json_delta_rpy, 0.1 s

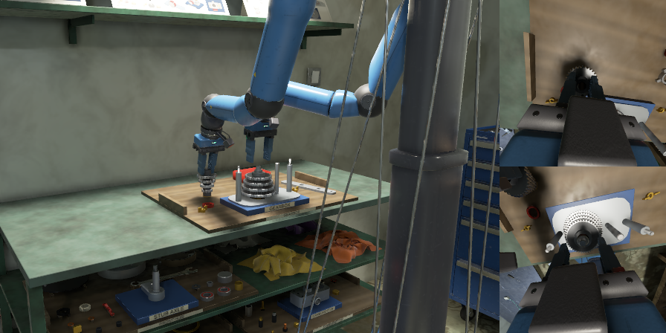R 463 47 171, 10 -1 -99, 0 -100 1, 56. L 607 158 117, 26 0 -97, 0 -100 0, 27. Base. Camera -764 936 483, 80 -56 -22, -57 -82 1

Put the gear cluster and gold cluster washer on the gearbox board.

{"right": {"position": {"x": -0.2, "y": 0.5, "z": -9.5}, "rotation": {"roll": 0.4, "pitch": -0.3, "yaw": 0.0}}, "left": {"position": {"x": -0.7, "y": -0.1, "z": -4.5}, "grip": 0.00}}
